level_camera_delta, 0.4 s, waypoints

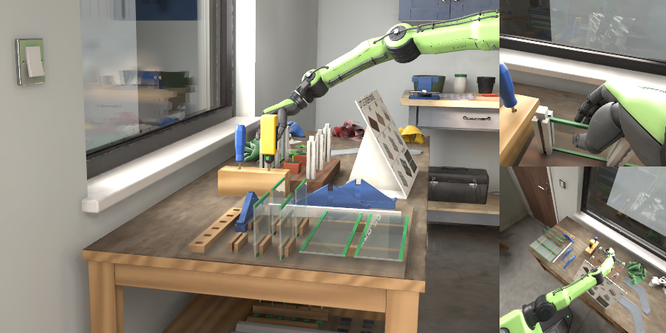R 61 320 2043, -20 90 -39, -92 -3 38, 16, tips 15 31 124, 24 62 125, 7 62 125, -10 40 66. Base. Camera 451, 0 19 98, 100 0 0

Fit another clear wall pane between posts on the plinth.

R500406500500500500499t500500500i500501500m500500500r500500500 B500500500
